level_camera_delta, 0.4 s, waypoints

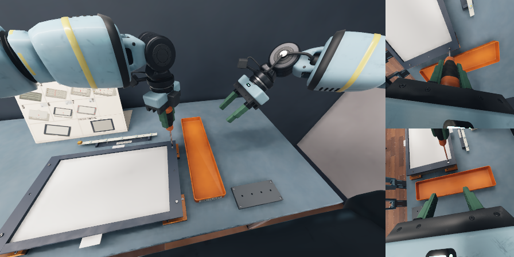R 119 277 361, -63 77 -11, -18 -1 98, 62. L -83 289 329, 0 100 0, 44 0 90, 29. Base. Head -10 45. Camera 492, 0 70 71, 100 0 0

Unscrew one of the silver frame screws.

R500500500500500501500 L497500498500609500471 B500500500
